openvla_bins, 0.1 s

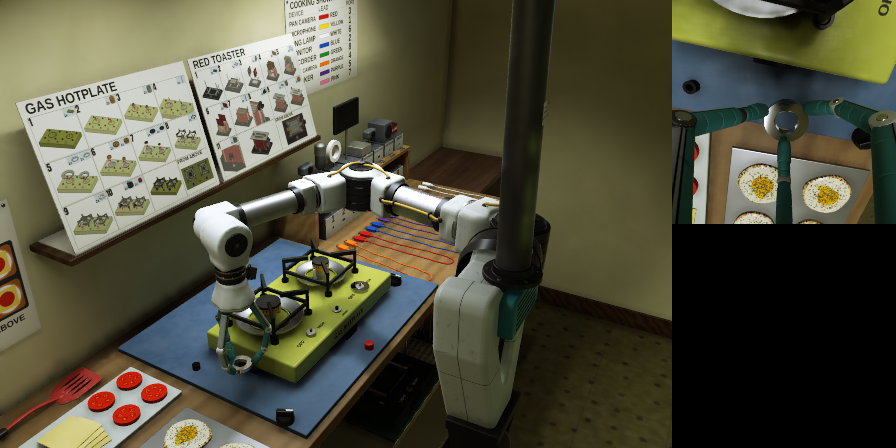R -203 288 1296, 1 90 44, 64 33 -69, 42, tips 0 -25 199, 26 15 200, -24 14 199. Base. Camera 914, -1 -90 -44

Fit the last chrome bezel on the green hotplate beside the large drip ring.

137 114 128 128 135 131 40 128 128 128 128 128 128 128 128 128 128 128 128
